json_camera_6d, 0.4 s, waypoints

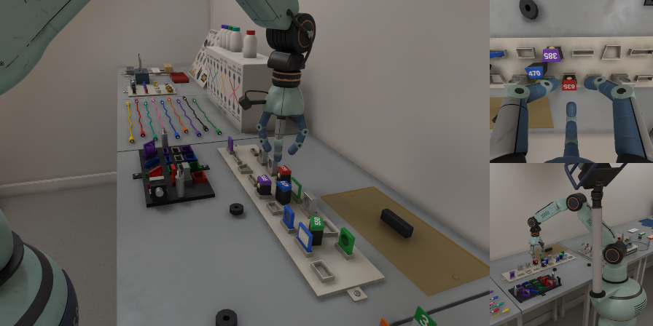R 79 -30 746, -4 90 43, 19 -41 89, 46, tips 0 -31 147, 27 16 147, -26 15 146. Base. Camera 393, 3 -90 -43
{"arm": {"position": [0.079, -0.030, 0.746], "rotation": [-0.980, -0.122, 0.158, 0.194, -0.411, 0.891], "gripper": 0.046, "thumb": [0.000, -0.031, 0.147], "index": [0.027, 0.016, 0.147], "middle": [-0.026, 0.015, 0.146]}, "base": [0.000, 0.000, 0.000]}

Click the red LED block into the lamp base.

{"arm": {"position": [0.096, -0.012, 0.754], "rotation": [-0.982, -0.106, 0.156, 0.186, -0.422, 0.888], "gripper": 0.046, "thumb": [0.000, -0.031, 0.147], "index": [0.026, 0.015, 0.147], "middle": [-0.026, 0.015, 0.146]}, "base": [0.000, 0.000, 0.000]}
